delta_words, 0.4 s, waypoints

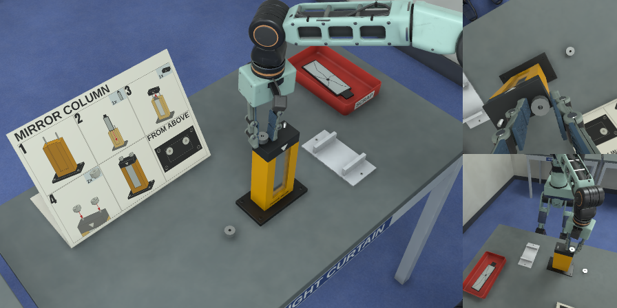R 66 882 828, -1 100 1, -87 0 -48, 33. Base. Camera 1128, 0 75 66, 100 0 0

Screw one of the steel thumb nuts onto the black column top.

R right 0 cw 30 close 33 B500500500
